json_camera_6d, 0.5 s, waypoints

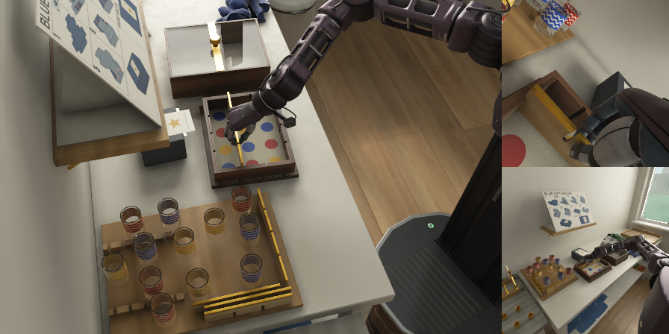R -30 -66 1368, -13 57 81, -96 14 -25, 0, tips 13 35 104, 18 49 104, 4 48 107, -8 34 56, -18 33 50. Base. Camera 1102, 0 -61 -79
{"arm": {"position": [-0.030, -0.066, 1.368], "rotation": [0.254, 0.810, -0.528, -0.959, 0.140, -0.247], "gripper": 0.000, "thumb": [0.013, 0.035, 0.104], "index": [0.018, 0.049, 0.104], "middle": [0.004, 0.048, 0.107], "ring": [-0.008, 0.034, 0.056], "little": [-0.018, 0.033, 0.050]}, "base": [0.000, 0.000, 0.000]}

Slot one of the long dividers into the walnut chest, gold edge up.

{"arm": {"position": [-0.030, -0.056, 1.381], "rotation": [0.254, 0.811, -0.527, -0.959, 0.140, -0.247], "gripper": 0.000, "thumb": [0.014, 0.046, 0.100], "index": [0.018, 0.044, 0.102], "middle": [0.004, 0.044, 0.105], "ring": [-0.009, 0.034, 0.055], "little": [-0.018, 0.033, 0.050]}, "base": [0.000, 0.000, 0.000]}
